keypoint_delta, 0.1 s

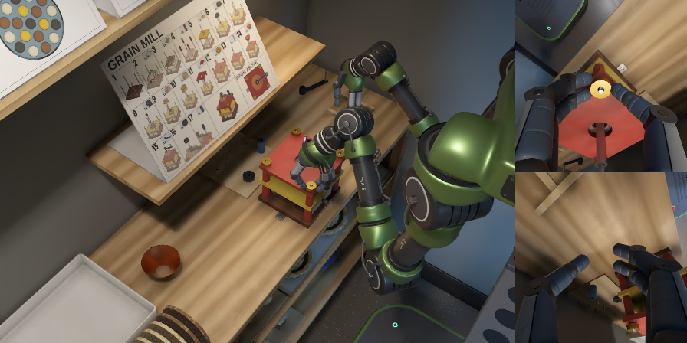R 263 1287 1361, -16 98 -8, 41 0 -91, 29, tips 0 -24 145, 12 23 146, -12 23 146. L 154 1258 1044, -5 100 1, -100 -5 -7, 22, tips 0 20 145, 12 -19 146, -12 -19 146. Base. Camera 1427, 1 76 65, 100 -1 0

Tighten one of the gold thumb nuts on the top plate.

R500500500502500496498500504t500500500i500500500m500500500 L500500500505500500496500499t500501500i500505500m500504500 B500500500
